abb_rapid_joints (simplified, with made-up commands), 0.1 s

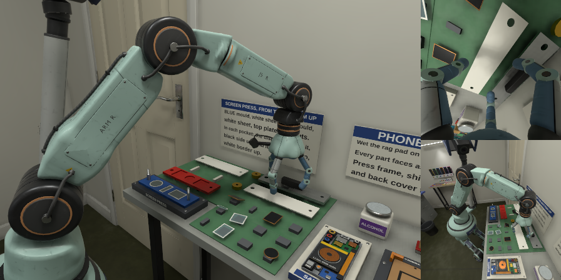R joints -9 23 82 -2 64 -23, 533 79 51, 0 0 -100, 84 54 0, 88, tips 0 -52 147, 45 26 146, -45 26 147. Torso joints 106. Base. Camera 147 -530 422, 25 91 -33, 96 -27 0
MoveAbsJ [-8.7,22.5,81.6,-2.1,63.7,-23.2], v10, fine, tool0;
g_MoveTo 88.2;
Set_thumb [0.0,-52.4,146.5];
Set_index [44.5,26.2,146.2];
Set_middle [-45.4,25.9,146.6];
Set_torso [105.6];
Set_base [0.0,0.0,0.0];

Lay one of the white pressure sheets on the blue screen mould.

MoveAbsJ [-8.9,22.5,81.8,-2.3,63.3,-23.0], v10, fine, tool0;
g_MoveTo 88.7;
Set_thumb [0.0,-52.6,146.5];
Set_index [44.8,26.5,146.3];
Set_middle [-45.7,26.0,146.6];
